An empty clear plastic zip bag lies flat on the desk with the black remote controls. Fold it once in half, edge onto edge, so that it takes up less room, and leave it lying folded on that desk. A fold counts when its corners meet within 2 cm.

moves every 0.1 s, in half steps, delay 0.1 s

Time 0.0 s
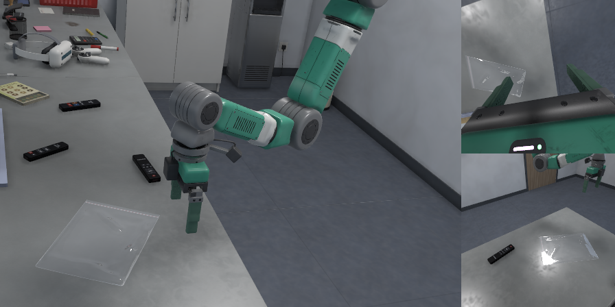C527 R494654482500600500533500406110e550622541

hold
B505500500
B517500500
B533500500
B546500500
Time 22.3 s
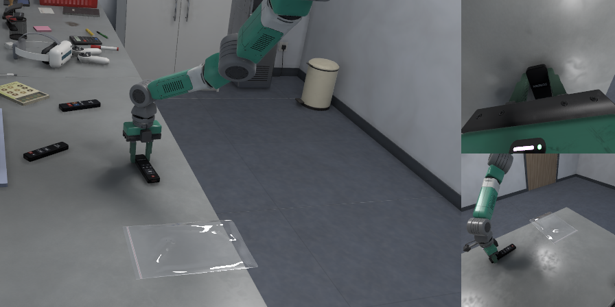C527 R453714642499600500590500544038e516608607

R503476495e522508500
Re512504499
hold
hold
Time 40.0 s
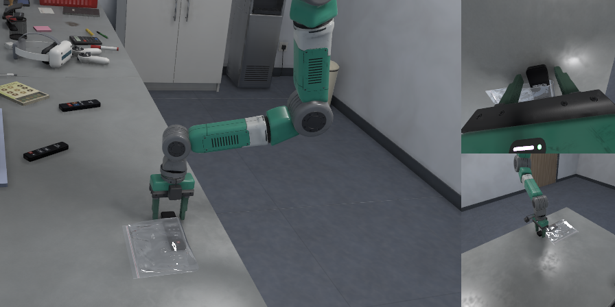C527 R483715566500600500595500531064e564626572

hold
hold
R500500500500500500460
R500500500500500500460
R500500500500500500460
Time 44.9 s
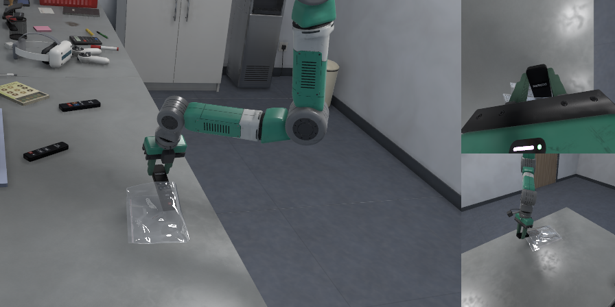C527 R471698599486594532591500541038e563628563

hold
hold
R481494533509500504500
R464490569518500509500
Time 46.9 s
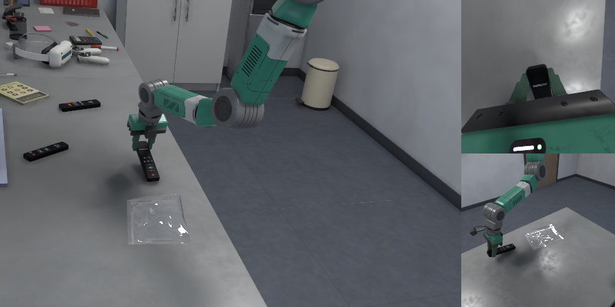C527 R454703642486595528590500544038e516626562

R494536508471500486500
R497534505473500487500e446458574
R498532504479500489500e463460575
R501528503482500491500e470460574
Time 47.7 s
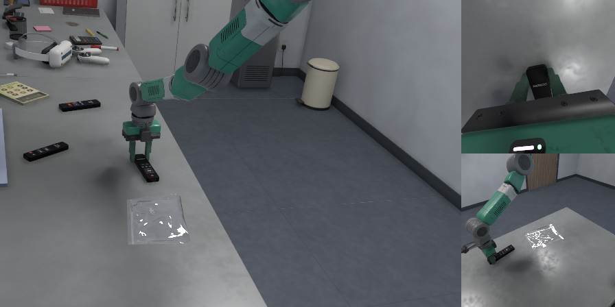C527 R452715645500600500589500545038e497610587

hold
R504504497498500499540
R504504497498500499540
R501500498500500500540
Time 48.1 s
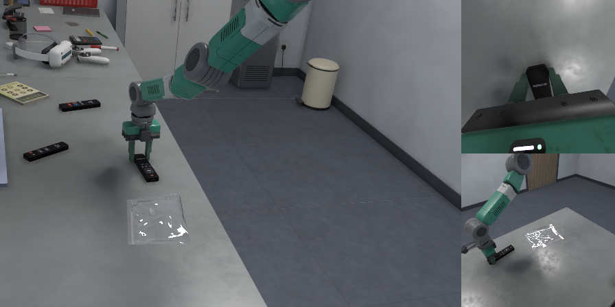C527 R452715645500600500589500545052e497610587

R498498499500500500536
hold
hold
hold
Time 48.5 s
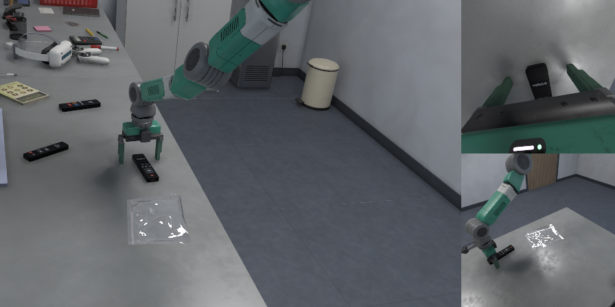C527 R452715645500600500589500545110e497610587

hold
R500486500
R501462498
R504436491
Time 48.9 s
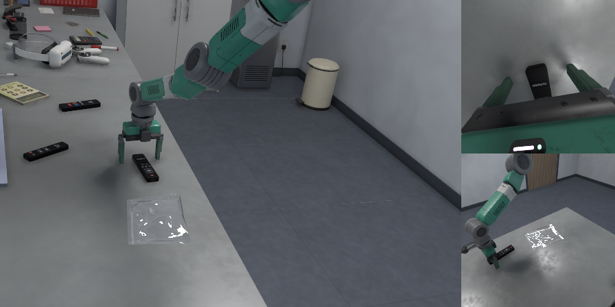C527 R452714645500600500589500545110e497611587

R510418480500502500500
R520412465500504500500
R531416446500506500500
R539424435500508500500
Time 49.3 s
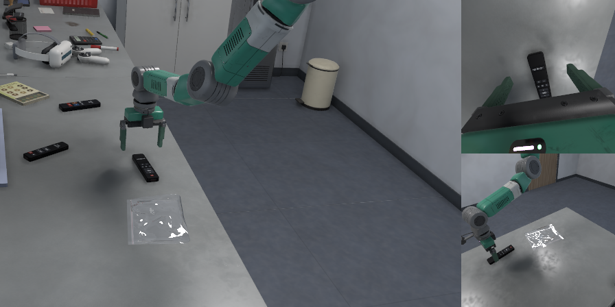C527 R454700641500600500590500544110e503618574

R545432427498508499500
R549438424498508499500
R553442421498508499500
R553446419498506499500
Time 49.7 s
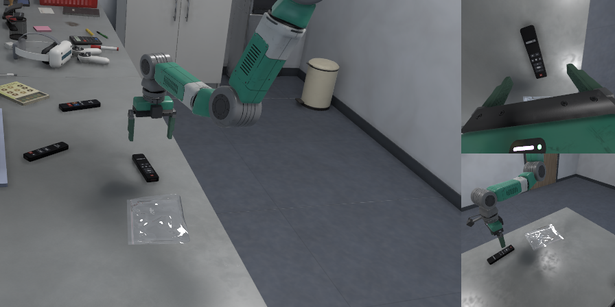C527 R462686628500600501592500539110e519627562

R553452419498506499500
R554460422498506499500
R551470429498506499500
R537478447
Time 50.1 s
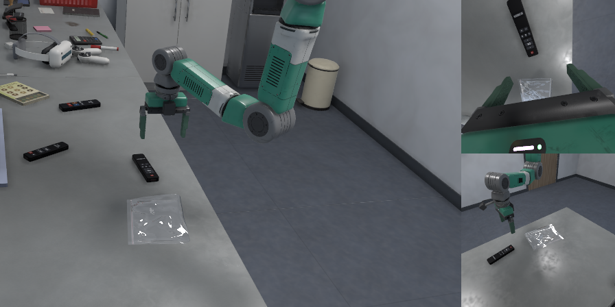C527 R472676613500600501594500535110e541630561

R519490471
hold
hold
hold
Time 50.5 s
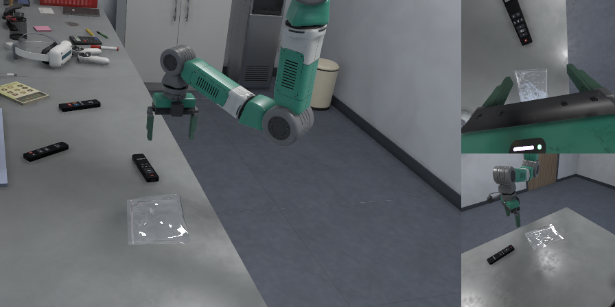C527 R477673606500600501594500533110e550630561

hold
hold
hold
hold
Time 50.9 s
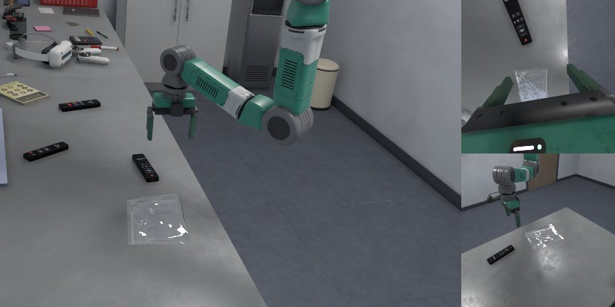C527 R477673606500600500594500533110e550630561

hold
hold
hold
hold
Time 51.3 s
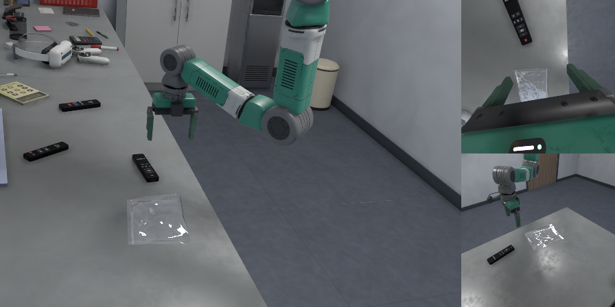C527 R477673606500600500594500533110e550630561

done
